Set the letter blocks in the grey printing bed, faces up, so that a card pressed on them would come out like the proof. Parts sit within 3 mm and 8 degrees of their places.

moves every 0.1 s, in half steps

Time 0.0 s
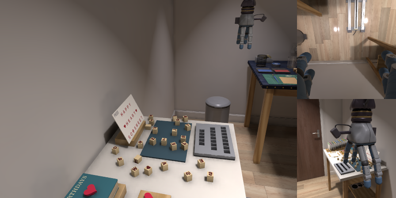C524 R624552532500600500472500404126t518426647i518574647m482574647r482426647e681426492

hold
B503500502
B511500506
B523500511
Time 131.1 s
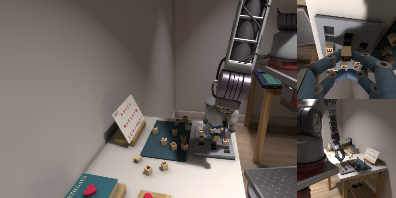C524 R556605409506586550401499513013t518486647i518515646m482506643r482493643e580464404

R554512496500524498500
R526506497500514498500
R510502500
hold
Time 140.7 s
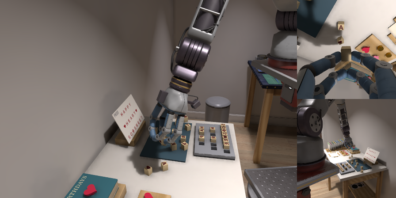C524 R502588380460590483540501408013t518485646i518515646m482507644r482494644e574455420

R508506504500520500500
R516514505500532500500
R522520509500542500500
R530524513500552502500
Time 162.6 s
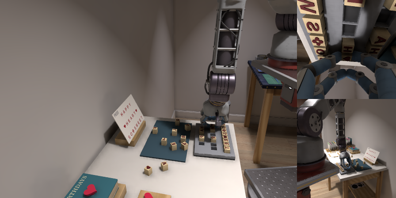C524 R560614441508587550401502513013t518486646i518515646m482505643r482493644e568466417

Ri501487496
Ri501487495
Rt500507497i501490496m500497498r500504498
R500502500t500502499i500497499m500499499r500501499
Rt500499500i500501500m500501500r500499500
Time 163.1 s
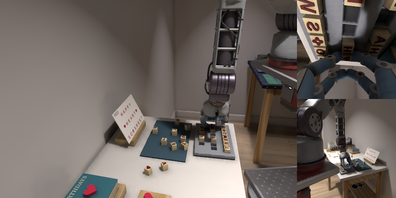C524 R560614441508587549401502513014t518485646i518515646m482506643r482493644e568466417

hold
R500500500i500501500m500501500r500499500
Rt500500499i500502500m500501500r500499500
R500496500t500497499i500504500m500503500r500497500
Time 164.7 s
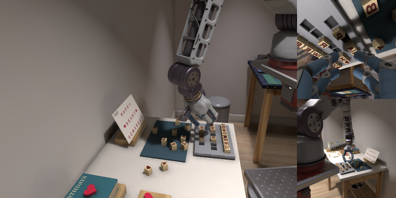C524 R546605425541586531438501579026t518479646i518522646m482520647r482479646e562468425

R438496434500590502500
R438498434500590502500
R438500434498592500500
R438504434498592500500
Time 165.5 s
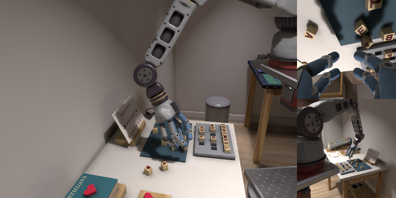C524 R520605395542586471557500582026t518479646i518522646m482521647r482479646e553480434

R440512442500586502500
R444514450500576500500
R459512461500558500500
R471510473500540502500
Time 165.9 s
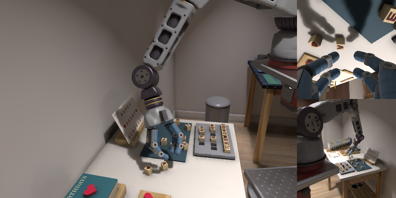C524 R508608384522586454591499542026t518479646i518522646m482521647r482479646e552482433

R488504486500520502500
hold
hold
hold
hold
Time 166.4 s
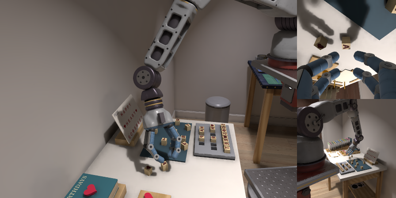C524 R506608383517586453594500534026t518479646i518522646m482521647r482479646e553481433

R500514498500502500500
R502526496
R502534496
R500528498
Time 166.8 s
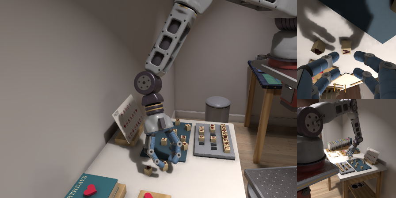C524 R506613382517586453594500533026t518479646i518522646m482521647r482479646e552484432

R500524500
R500518500
R500508500
hold
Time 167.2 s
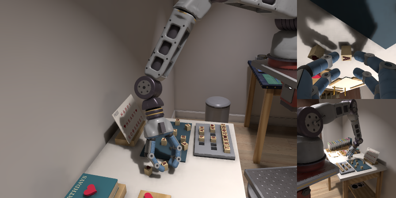C524 R506616382517586453594500533026t518479646i518522646m482521647r482479646e551488432

hold
hold
R500502502t500501500i500499500m500498500r500501500
Rt500504500i500496500m500495500r500505500
Rt500504500m500495500
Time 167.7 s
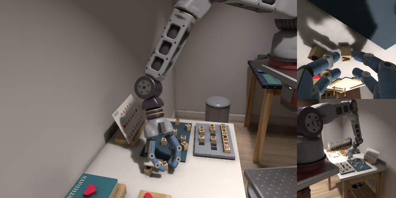C524 R506616382517586453594500533022t518482646i518520646m482518647r482482647e551488432

Rt500504500i500496500m500495500r500505500
R500498500t500504500i500496500m500496500r500505500
R500496500t500504500i500496500m500497500
R500484500t501500500i500500501m500499500r500501500
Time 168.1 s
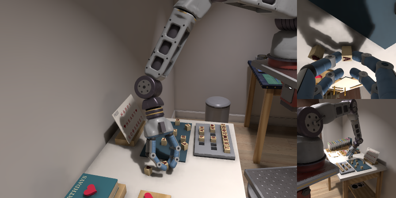C524 R506616382517586453594500533016t518485647i518517647m482513647r482487647e551487432

R500470500t500503499i500495498m500495498r500504498
R500454500t500506497i500489496m500490496r500509496
R502450502t500509496i500486494m500488494r500511495
R510462506500488500500i500488495m500491496
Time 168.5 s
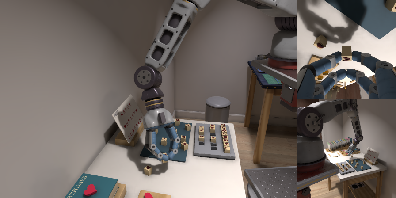C524 R507607382517587453594500534013t519486646i518515646m482506643r482493643e553481433

R521480515500470500500t500509497i500487496r500506498
R537490527500446500500m500494498r500506498
R551488538502426500500
R564488546502412500500i500487495
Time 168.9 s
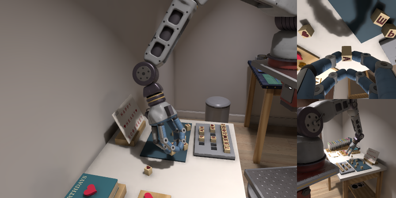C524 R516604389534587464573500568013t519486646i518515647m482506644r482494644e553479433

R568488550500404498500
R570492554500402498500
R570494554502400498500
R570496556502400500500
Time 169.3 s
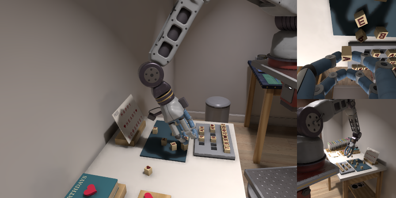C524 R530603400550587493513500599013t519486646i518515646m482506644r482494644e555477430

R568500554502400500500
R566502554500400500500
R566506552502400500500
R566508554502400500500
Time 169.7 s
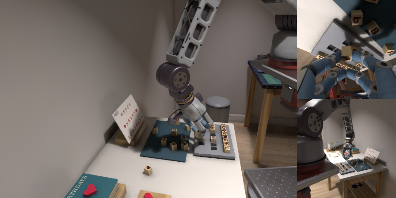C524 R543603412542587527447500585013t519486646i518515646m482506644r482494644e562471422

R564512552502400500500
R558512546500408498500t500508497i501488495m500495498r500505498
R551512538500418500500
R539510531500438500500
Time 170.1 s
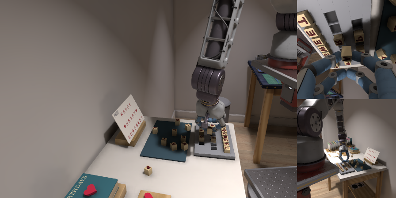C524 R554606422519587546407500538013t519486646i518515646m482506644r482493644e571464415

R527508521500458500500
R512504512500478500500
hold
R500500500
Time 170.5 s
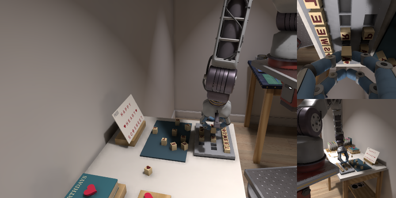C524 R556606424512587548403500524013t519486646i518515646m482506644r482493644e574462412

hold
hold
hold
R502508500502500500500
R502516500504498498500
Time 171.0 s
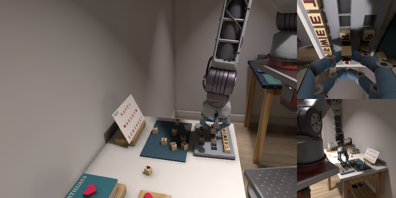C524 R556607424512586549403500524013t519486646i518515646m482506644r482493644e573463412

R502524500
R500524500
R500522498
R500520498
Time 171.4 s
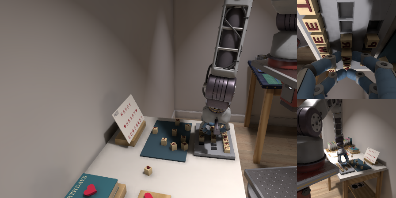C524 R556612424513586550403501523013t519486646i518515646m482506644r482493644e572468410

R500516500
R500512500i501488496
R500508500i501488496
Ri501488496
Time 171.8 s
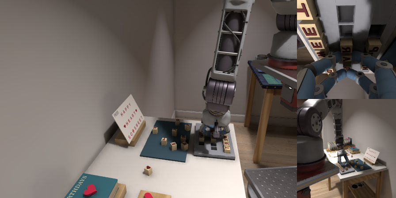C524 R556614424513586550403501523013t519486646i518515646m482506644r482493644e571470409

Ri501488496
Ri501489496
Rt500506498i501491497m500496499r500504499
Rt500502499i500497499m500499499r500501499
R500502502t500499500i500501500m500501500r500499500
hold
Rt500499500i500501500m500501500r500499500
R500500500t500499500i500501500m500501500r500499500
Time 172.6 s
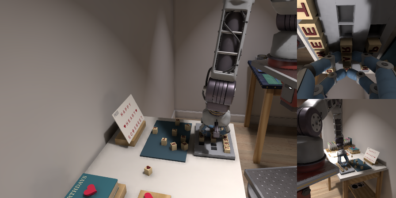C524 R556614424513586550403501523016t519485646i518516646m482507644r482492644e571470410

R500498500t500497500i500504500m500503500r500497500
R500490500t500493500i500507500m500509501r500491501
R500480500t500495500m500511502r500490502
R500472500t500498500i500502500m500509502r500491502
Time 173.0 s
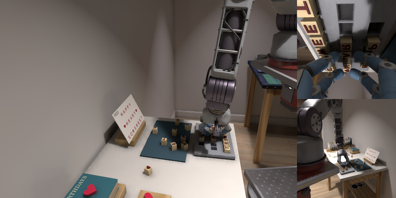C524 R556612424513586550403501523027t519479647i518522646m482515645r482485645e572468410

R500470500500502500500i500499500m500506501
R498478498500514500500
R494488496500530500500
R488494494500552500500r500499500
